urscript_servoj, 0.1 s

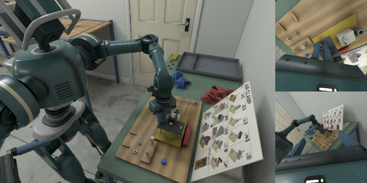R joints -21 30 59 134 -56 79 -25, 293 -302 1149, 57 82 -7, 77 -57 -30, 110. L joints 95 30 -102 94 -86 81 -162, 477 114 968, 0 0 -100, 70 71 0, 12. Torso joints 429. Base. Camera 600 -424 1542, -33 73 -60, 92 39 -3
servoj([-0.3639, 0.5221, 1.0224, 2.3376, -0.9714, 1.3853, -0.4296]) # right
rq_move(0) # right
servoj([1.6546, 0.5293, -1.7717, 1.6444, -1.5078, 1.4108, -2.8211]) # left
rq_move(227) # left
set_torso([0.429])
set_base([0.000, 0.000, 0.0000])

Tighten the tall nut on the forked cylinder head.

servoj([-0.3635, 0.5224, 1.0214, 2.3368, -0.9719, 1.3850, -0.4298]) # right
servoj([1.6533, 0.5268, -1.7701, 1.6398, -1.5081, 1.4118, -2.8431]) # left
rq_move(255) # left
